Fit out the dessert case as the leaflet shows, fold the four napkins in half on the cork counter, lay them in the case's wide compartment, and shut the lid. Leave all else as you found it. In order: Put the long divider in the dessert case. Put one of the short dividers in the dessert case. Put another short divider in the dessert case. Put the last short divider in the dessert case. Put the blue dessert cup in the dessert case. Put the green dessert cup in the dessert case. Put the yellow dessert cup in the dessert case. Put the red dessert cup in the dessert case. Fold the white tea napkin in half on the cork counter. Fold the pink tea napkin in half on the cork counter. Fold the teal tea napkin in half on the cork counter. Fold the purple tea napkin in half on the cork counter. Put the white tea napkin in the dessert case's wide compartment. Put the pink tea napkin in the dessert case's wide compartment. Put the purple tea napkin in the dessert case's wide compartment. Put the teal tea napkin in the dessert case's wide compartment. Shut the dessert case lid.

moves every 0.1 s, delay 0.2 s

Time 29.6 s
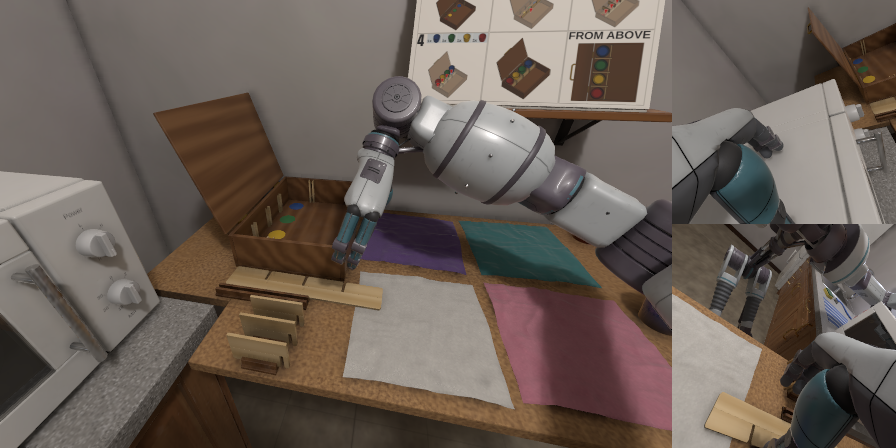C532 R509576353483598508462501408074t521511653i530605655m506605654e614557323 L378530287500600500521500402119t521514652i530370654m506370654e333539180 E488531

R501519498498495494500
R499521499499497495500e495498503
R498523499499498495500e495496503
R498523500499498496500e495496503
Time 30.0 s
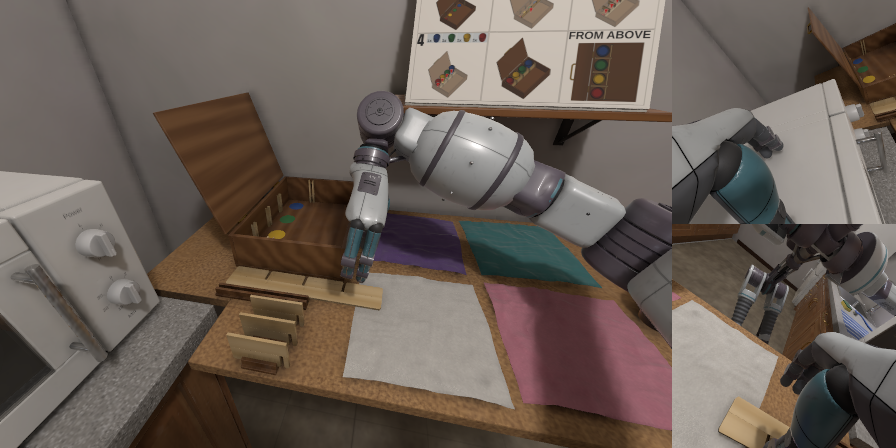C532 R511581351491600502474500403074t521511653i530605655m506605654e610557325 L378530287500600500521500402119t521514652i530370654m506370654e333539180 E488531

R498523500499498496500e496500502
R499518500499499497500
R499512500499499498500
R499506500
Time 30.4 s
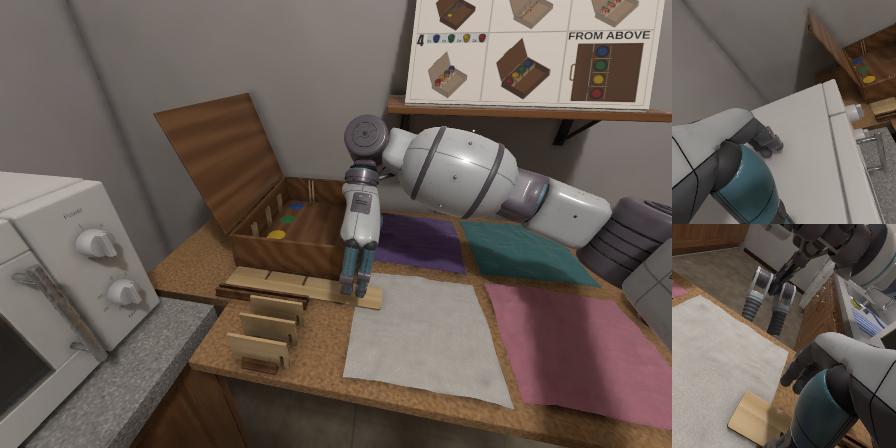C532 R510591351497600501478500403074t521511653i530605655m506605654e608557327 L377530287500600500521500402119t521514652i530370654m506370654e333539180 E488531

R500503500500500499500
hold
hold
Ri500501500m500499500
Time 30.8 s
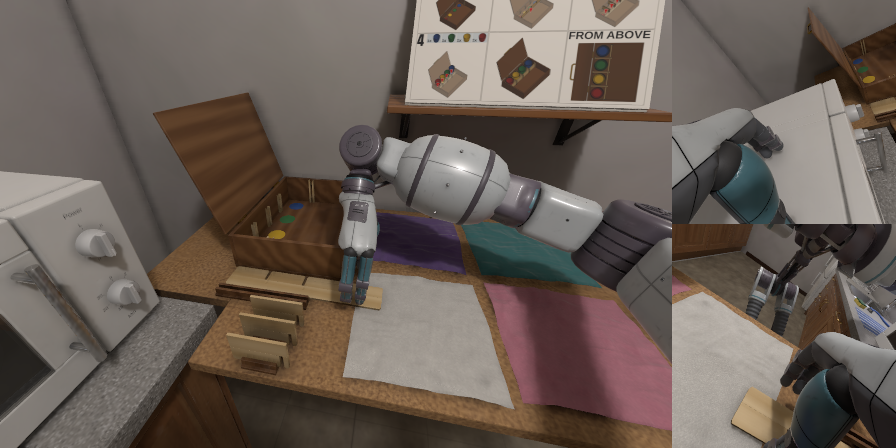C532 R510595351500600500479500402074t521511653i530605655m506605654e607558327 L377530287500600500521500402119t521514652i530370654m506370654e333539180 E488531

R500501500m499500500
R500504500t501505500i500498500m500498500
R500506500t501501500i500499500
R500506500t500502500m500499500
R500506500t500499500i500499500
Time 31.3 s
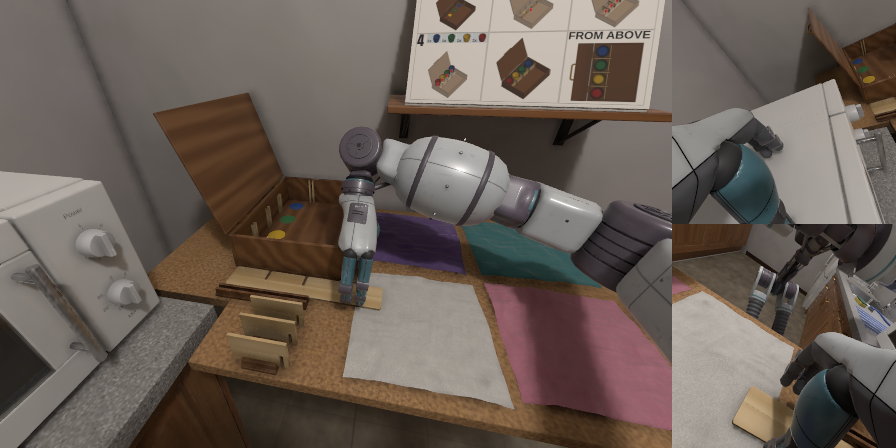C532 R510596351500600500478500402071t521513653i530605655m506604654e607558327 L377530287500600500521500402119t521514652i530370654m506370654e333539180 E488531

R500506500
R500506500
R499506500501499501500
R499506500
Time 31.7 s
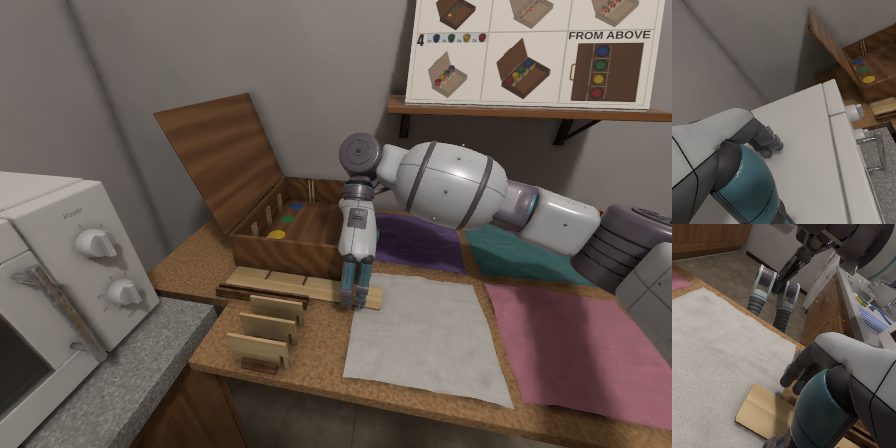C532 R510599351500600500479500402070t521513653i530604655m506604654e607560327 L378530287500600500521500402119t521514652i530370654m506370654e333539180 E488531

R500505500
R500504500
R500503500
R500503500
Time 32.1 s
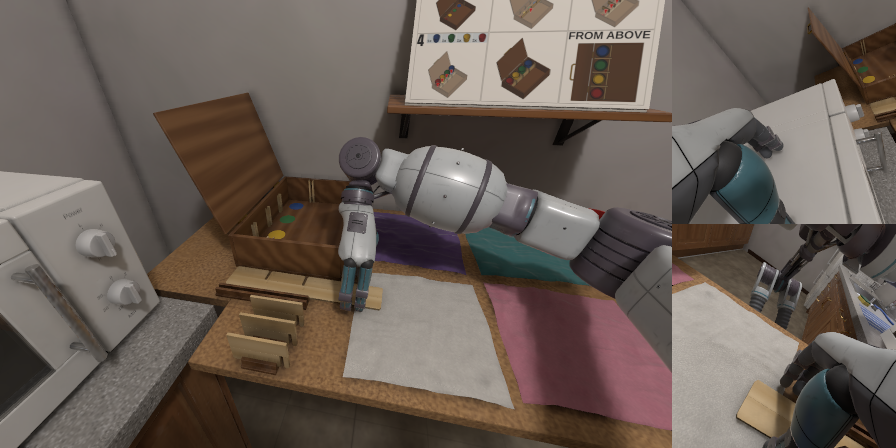C532 R510601351499600501479500402070t521513653i530604655m506604654e607561326 L378530287500600500521500402119t521514652i530370654m506370654e333539180 E488531

R500503500
R500503500
R500503500
R500503500
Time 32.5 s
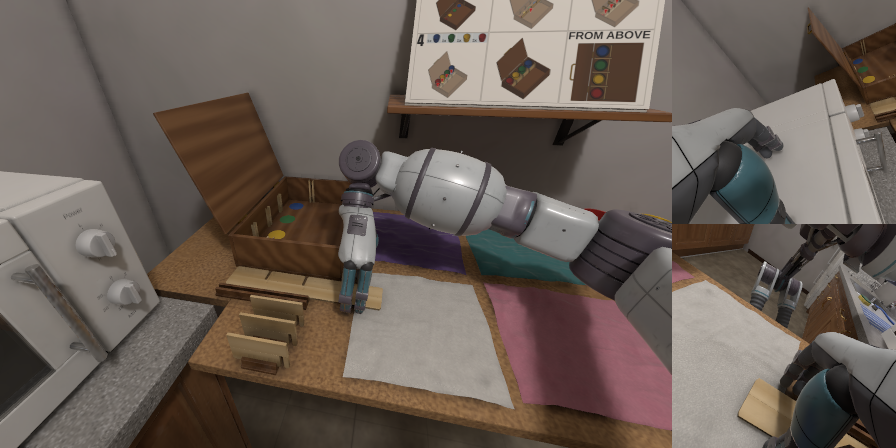C532 R510602351499600500479500402070t521513653i530604655m506604654e607561326 L378530287500600500521500402119t521514652i530370654m506370654e333539180 E488531

R500503500
R500500500
hold
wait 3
Ri500499499
